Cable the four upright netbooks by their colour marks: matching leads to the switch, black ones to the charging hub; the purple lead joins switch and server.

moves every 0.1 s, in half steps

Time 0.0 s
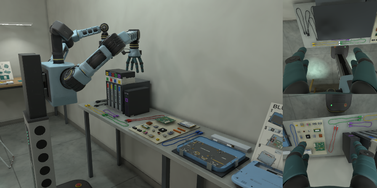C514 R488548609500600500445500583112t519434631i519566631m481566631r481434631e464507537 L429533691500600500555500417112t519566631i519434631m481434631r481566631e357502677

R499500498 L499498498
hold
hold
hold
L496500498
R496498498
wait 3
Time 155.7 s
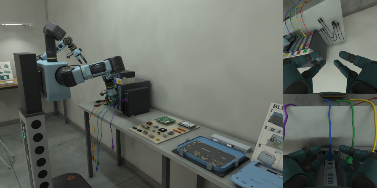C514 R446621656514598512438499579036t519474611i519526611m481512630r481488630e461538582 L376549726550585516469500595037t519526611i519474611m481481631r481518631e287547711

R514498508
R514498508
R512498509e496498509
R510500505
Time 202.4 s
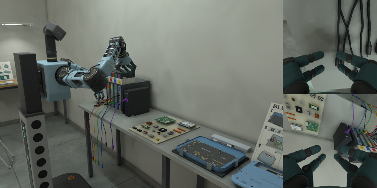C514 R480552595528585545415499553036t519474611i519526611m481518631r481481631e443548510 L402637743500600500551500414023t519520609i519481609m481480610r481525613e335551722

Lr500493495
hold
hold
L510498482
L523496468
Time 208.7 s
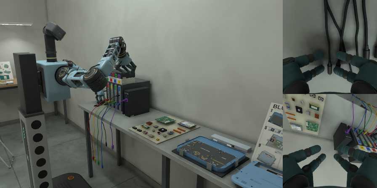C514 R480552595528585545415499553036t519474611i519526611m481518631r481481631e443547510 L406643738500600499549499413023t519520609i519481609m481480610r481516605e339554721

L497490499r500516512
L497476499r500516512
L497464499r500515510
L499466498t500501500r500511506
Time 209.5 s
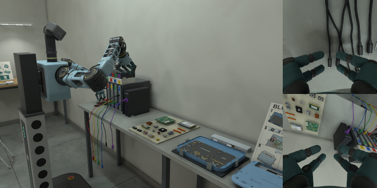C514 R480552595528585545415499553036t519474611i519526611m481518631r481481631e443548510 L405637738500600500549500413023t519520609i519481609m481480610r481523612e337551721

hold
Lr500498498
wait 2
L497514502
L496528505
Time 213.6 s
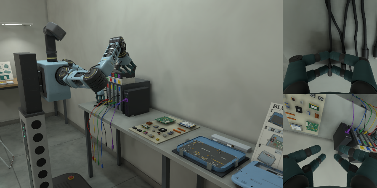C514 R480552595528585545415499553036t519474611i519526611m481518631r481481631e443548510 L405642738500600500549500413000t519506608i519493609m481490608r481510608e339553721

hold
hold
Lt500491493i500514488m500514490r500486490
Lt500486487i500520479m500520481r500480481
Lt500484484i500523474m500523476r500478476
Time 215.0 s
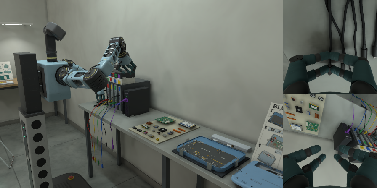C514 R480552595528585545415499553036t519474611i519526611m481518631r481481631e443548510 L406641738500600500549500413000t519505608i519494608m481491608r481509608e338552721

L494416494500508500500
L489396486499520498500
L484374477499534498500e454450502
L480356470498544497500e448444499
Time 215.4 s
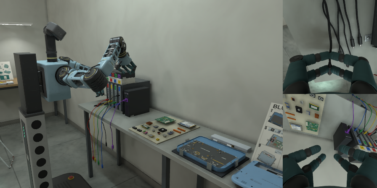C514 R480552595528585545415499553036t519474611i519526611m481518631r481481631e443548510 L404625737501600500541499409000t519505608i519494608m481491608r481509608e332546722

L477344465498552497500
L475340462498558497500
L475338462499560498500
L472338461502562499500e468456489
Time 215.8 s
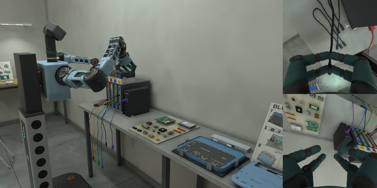C514 R480552595528585545415499553036t519474611i519526611m481518631r481481631e443548510 L401599731504600499511499401000t519505608i519494608m481491608r481509608e323538721

L472338461503562498500e476452487
L472338461504562500500
L471340459506562499500
L469340460509562499500
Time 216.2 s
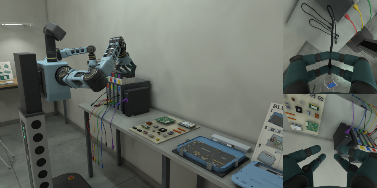C514 R480552595528585545415499553036t519474611i519526611m481518631r481481631e443548510 L397575725505600500480501402000t519505608i519494608m481491608r481509608e319530719

L469340460511562498500
L470338462512562497500e506446478
L470338462513562499500e506438471
L467342457515562498500e499422459
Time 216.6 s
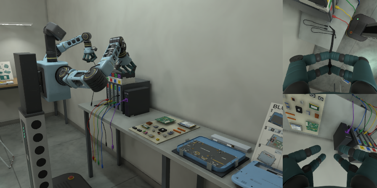C514 R480552595528585545415499553036t519474611i519526611m481518631r481481631e443548510 L392545718508600505443509418000t519505608i519495608m481491608r481509608e318522715

L466354436515560498500e493422453
L464374412516558495500e490434457
L466412381516556495500e488454465
L469454358514554496500e489468474
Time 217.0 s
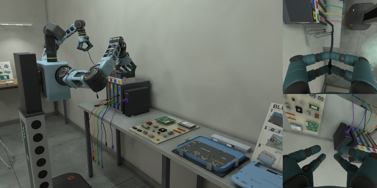C514 R480552595528585545415499553036t519474611i519526611m481518631r481481631e443548510 L387523705514598511419518443000t519505608i519495608m481491608r481509608e316511708

L480502349515554498500e491480482
L495542351513556499500e501486490
L515580370512556500500e513496499
L532608390512558500500e529502506
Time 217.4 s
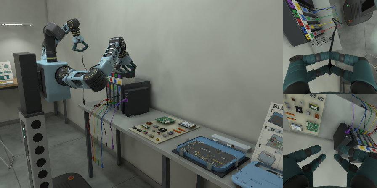C514 R480552595528585545415499553036t519474611i519526611m481518631r481481631e443547510 L386527681519597516406523473000t519505608i519495608m481491608r481509608e316508706

L545626408510558501500e543506509
L551634418508560502500e560512515
L553638421508560505500
L554638423508562505500
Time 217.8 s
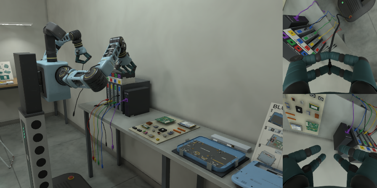C514 R480552595528585545415499553036t519474611i519526611m481518631r481481631e443547510 L394548667522596516403521507000t519505608i519495608m481491608r481509608e325509707

L554640423509560507500
L555640425507560508500e608516486
L557640428508558509500e617520477
L561640438507558512500e619532473
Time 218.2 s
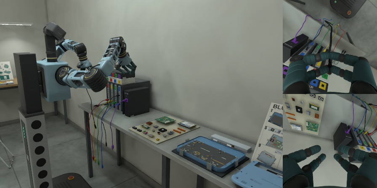C514 R480552595528585545415499553036t519474611i519526611m481518631r481481631e443548510 L403568656522596514408516537000t519505608i519495608m481491608r481509608e343511705

L570638465507556512500e611548480
L581634498507554512500e595562487
L589624535506550510500e573570498
L590612560508544509500e554570505
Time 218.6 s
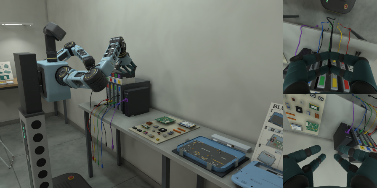C514 R480552595528585545415499553036t519474611i519526611m481518631r481481631e443548510 L418593652518598513426505567000t519505608i519495608m481491608r481509608e360519702

L583594569506534506500e541564506
L574576565505524504500e533554504
L563558555503514501500
L554542547
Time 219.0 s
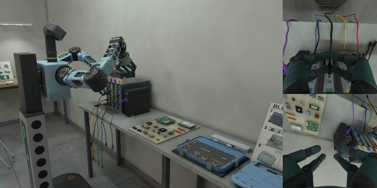C514 R480552595528585545415499553036t519474611i519526611m481518631r481481631e443548510 L431607663516598513438500578000t519505608i519495608m481491608r481509608e367529702

L535526531
L517512518
hold
hold
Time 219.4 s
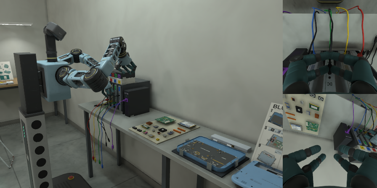C514 R480552595528585545415499553036t519474611i519526611m481518631r481481631e443548510 L436610667516598513439500579000t519505608i519495608m481491608r481509608e368532702

hold
L497500499
hold
hold
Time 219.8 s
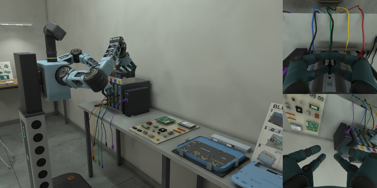C514 R480552595528585545415499553036t519474611i519526611m481518631r481481631e443548510 L436610667517598513439500579000t519505608i519495608m481491608r481509608e368532702

hold
L505498504
L511498510
L514498512498498501500
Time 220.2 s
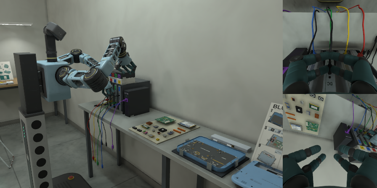C514 R480552595528585545415499553036t519474611i519526611m481518631r481481631e443548510 L437610667517598513439500579000t519505608i519495608m481491608r481509608e368532702

L514498512
L514496512500500500500
L511494510
L507494508
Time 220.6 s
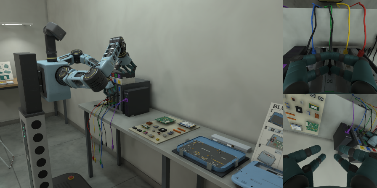C514 R480552595528585545415499553036t519474611i519526611m481518631r481481631e443548510 L439610669516598512438500579000t519505608i519495608m481491608r481509608e369533702

hold
hold
Lr500478476
hold
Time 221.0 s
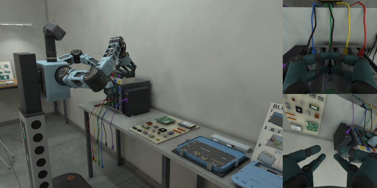C514 R480552595528585545415499553036t519474611i519526611m481518631r481481631e443547510 L439610669516598513438500579000t519505608i519495608m481491608r481509608e369533702

hold
L507498508
L512496512
L516496516
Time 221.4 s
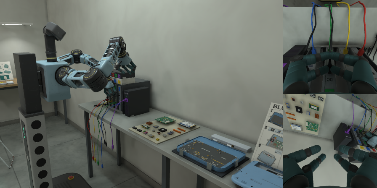C514 R480552595528585545415499553036t519474611i519526611m481518631r481481631e443547510 L440610669516598513438500579000t519505608i519495608m481491608r481509608e369533702

L519496516
L517498518
L519498516
L516502516
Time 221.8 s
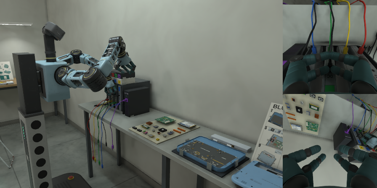C514 R479552594528585545415500553036t519474611i519526611m481518631r481481631e443547510 L441609670517598513438500579000t519505608i519495608m481492607r481509608e370533702

L516504516
hold
hold
hold
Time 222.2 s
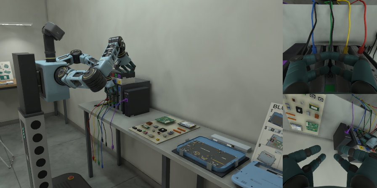C514 R479552594528585545415500553036t519474611i519526611m481518631r481481631e443547510 L441608670517598513438500579000t519505608i519495608m481492607r481509608e370534702

hold
hold
hold
hold
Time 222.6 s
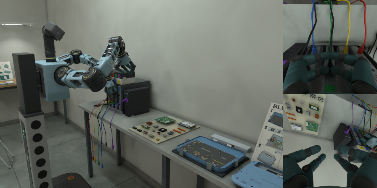C514 R479552594528585545415500553036t519474611i519526611m481518631r481481631e443547510 L441608670517598513438500579000t519505608i519495608m481492607r481509608e370534702

hold
hold
hold
hold
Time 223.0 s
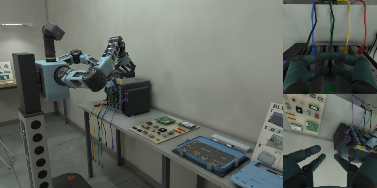C514 R479552594528585545415500553036t519474611i519526611m481518631r481481631e443547510 L441608670517598513438500579000t519505608i519495608m481492607r481510608e370534702

hold
hold
hold
hold
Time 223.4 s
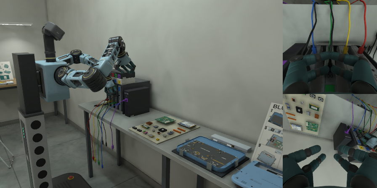C514 R479552594528585545415500553036t519474611i519526611m481518631r481481631e443547510 L441608670517598513438500579000t519505607i519495608m481492607r481510608e370534702

hold
hold
hold
hold
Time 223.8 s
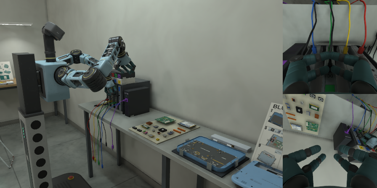C514 R479552594528585545415500553036t519474611i519526611m481518631r481481631e443547510 L441608670517598513438500579000t519505607i519495608m481492607r481510608e370534702

hold
hold
hold
hold
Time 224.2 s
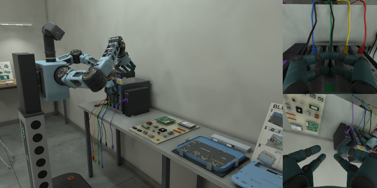C514 R479552594528585545415500553036t519474611i519526611m481518631r481481631e443547510 L441608670517598513438500579000t519505607i519495608m481492607r481510608e370534702

hold
hold
hold
hold
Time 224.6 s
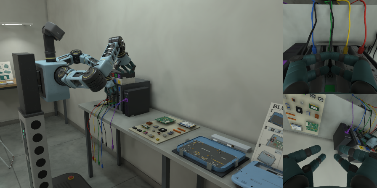C514 R479552594528585545415500553036t519474611i519526611m481518631r481481631e443547510 L441608670517598513438500579000t519505607i519495608m481492607r481510608e370534702

hold
hold
hold
hold
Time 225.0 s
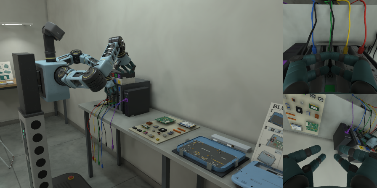C514 R479552594528585545415500553036t519474611i519526611m481518631r481481631e443547510 L441608670517598513438500579000t519505607i519495608m481492607r481510608e370534702

hold
hold
hold
hold
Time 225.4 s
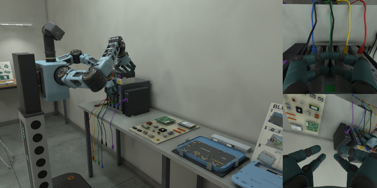C514 R479552594528585545415500553036t519474611i519526611m481518631r481481631e443547510 L441608670517598513438500579000t519505607i519495608m481492607r481510608e370534702

hold
hold
hold
hold
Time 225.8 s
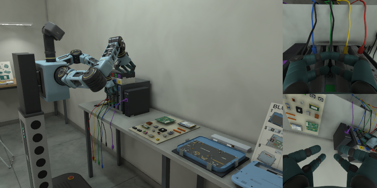C514 R479552594528585545415500553036t519474611i519526611m481518631r481481631e443547510 L441608670517598513438500579000t519505607i519495608m481492607r481510608e370534702

hold
hold
hold
hold
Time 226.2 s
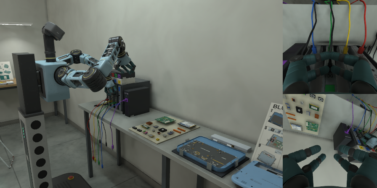C514 R479552594528585545415500553036t519474611i519526611m481518631r481481631e443547510 L441608670517598513438500579000t519505607i519495608m481492607r481510608e370534702

hold
hold
hold
hold
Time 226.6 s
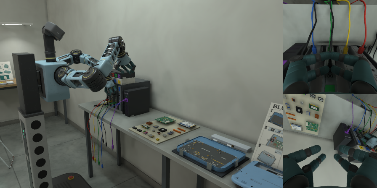C514 R479552594528585545415500553036t519474611i519526611m481518631r481481631e443547510 L441608670517598513438500579000t519505607i519495608m481492607r481510608e370534702

hold
L507502508i500521476m500521477
L501500502t500491491i500515484m500516485r500483483e499492498
L498500501t500504498i500500496m500502496r500497495
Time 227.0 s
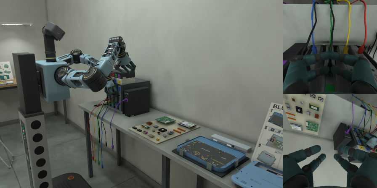C514 R480552595528585545415499553036t519474611i519526611m481518631r481481631e443547510 L441608670517598513438500579000t519505607i519495608m481492607r481510608e370533702

Lt500514501i500487501m500490501r500509500
Lt500515503i500485502m500488502r500511501
L497494499t500512503i500485503m500488503r500511502
L486472492t500504501i500493501m500495501r500505501
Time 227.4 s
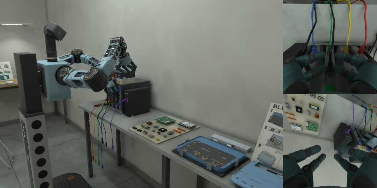C514 R481552595528585545415499553036t519474611i519526611m481518631r481481631e443547510 L441609670516598513438500579022t519520609i519482609m481482609r481519608e370532702

L473448486499496498500i500498500
L447442490497482495500t500499500i500501500
L423452504494466490500
L405486529488448484500e414474547
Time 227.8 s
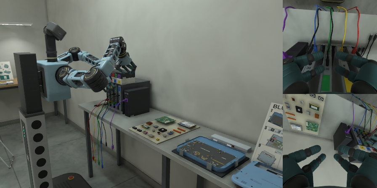C514 R480552595528585545415499553036t519474611i519526611m481518631r481481631e443547510 L434600669518597513432503573024t519520609i519480609m481480609r481520609e363527705

L396518553484436481500
L397538566480430479500
L405540571479426480500
L415532572478426483500
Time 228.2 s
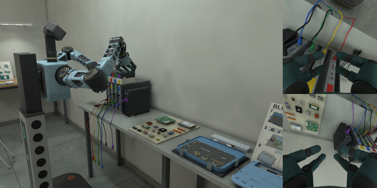C514 R480552595528585545415499553036t519474611i519526611m481518631r481481631e443548510 L418604679526596512411519542023t519520609i519480609m481480609r481520609e345528715

L426524570476426484500
L433514568476428487500e393532524
L443508564474428488500e400530516
L454502563475428489500e410526510
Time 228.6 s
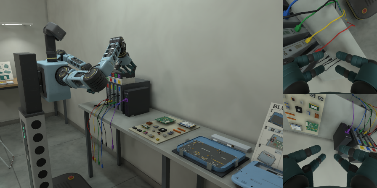C514 R480552595528585545415499553036t519474611i519526611m481518631r481481631e443548510 L408607689529595510404529504023t519520609i519480609m481480609r481520609e326533720

L463498559473428490500
L470498555473428493500
L477496551474426495500
L485498549473426498500
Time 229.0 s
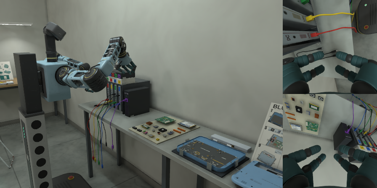C514 R480552595528585545415499553036t519474611i519526611m481518631r481481631e443548510 L402607700531595507417531454023t519520609i519480609m481480609r481520609e314538720

L490502546474428499500
L497506542473428502500e496502500
L500510539474428504500e505498501
L504516537475426505500e520496502
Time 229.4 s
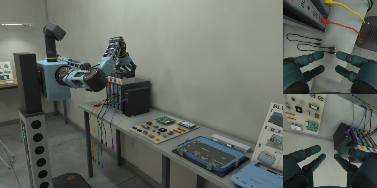C514 R480552595528585545415499553036t519474611i519526611m481518631r481481631e443548510 L401608707528596504444520420023t519520609i519480609m481480609r481520609e312540720

L507522535476426507500
L510528532478426511500
L510534529481426511500
L510538524484426512500
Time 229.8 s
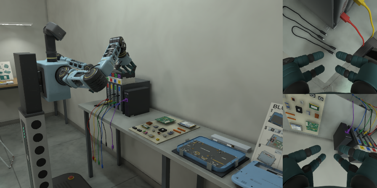C514 R480552595528585545415499553036t519474611i519526611m481518631r481481631e443548510 L402613713521598502483505402023t519520609i519480609m481480609r481520609e317540721

L509544523485426514500
L507548519487426513500
L506550517488424514500
L502550515490424515500
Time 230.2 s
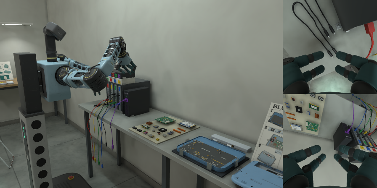C514 R480552595528585545415499553036t519474611i519526611m481518631r481481631e443548510 L404620716513599500520498402023t519520609i519480609m481480609r481520609e325542722

L499552514493424516500
L496550512498426515500
L495548510499430514500
L495552508501450509500
